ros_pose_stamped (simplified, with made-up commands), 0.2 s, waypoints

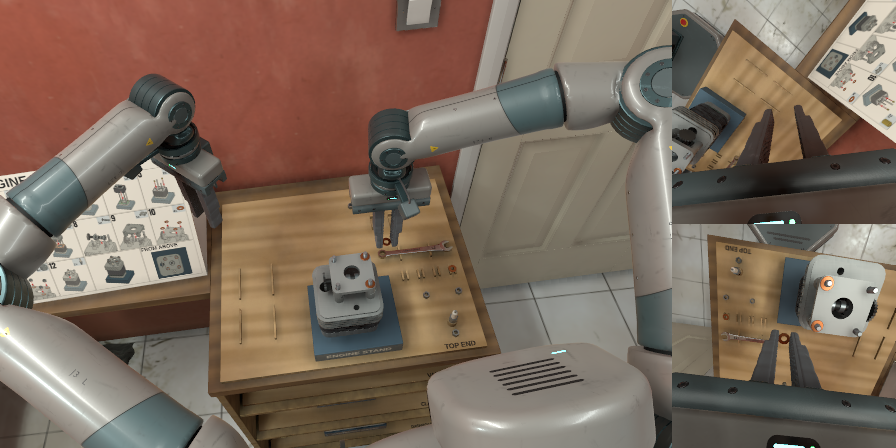R 520 24 226, 0 0 -100, 1 100 0, 17. L 585 348 284, 0 0 -100, 69 73 0, 32. Base. Camera -5 151 1017, 59 -4 -81, -12 -99 -4
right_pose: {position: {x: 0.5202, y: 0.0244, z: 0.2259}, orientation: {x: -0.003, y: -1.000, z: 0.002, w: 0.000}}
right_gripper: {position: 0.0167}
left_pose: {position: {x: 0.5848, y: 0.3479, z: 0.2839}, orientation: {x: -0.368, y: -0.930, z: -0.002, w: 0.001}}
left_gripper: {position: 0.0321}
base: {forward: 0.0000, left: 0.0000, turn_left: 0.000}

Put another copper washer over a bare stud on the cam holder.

right_pose: {position: {x: 0.5050, y: 0.0849, z: 0.2653}, orientation: {x: -0.002, y: -1.000, z: 0.000, w: 0.000}}
right_gripper: {position: 0.0108}
left_pose: {position: {x: 0.5847, y: 0.3479, z: 0.2839}, orientation: {x: -0.368, y: -0.930, z: -0.002, w: 0.001}}
base: {forward: 0.0000, left: -0.0001, turn_left: 0.000}
